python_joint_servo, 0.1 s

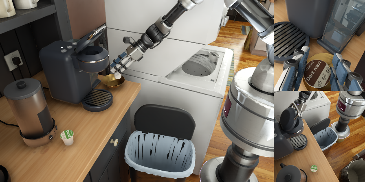R joints 3 47 94 101 24 56, 718 69 1059, 66 37 -66, 49 -87 0, 45. Torso joints 160. Camera 300 883 1573, 28 -76 -59, -94 -35 0
arm.servo_j([0.048, 0.819, 1.635, 1.760, 0.417, 0.979])
arm.gripper.move(0.045)
torso.move(0.160)

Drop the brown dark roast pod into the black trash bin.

arm.servo_j([0.027, 0.731, 1.799, 1.860, 0.424, 0.845])
arm.gripper.move(0.042)
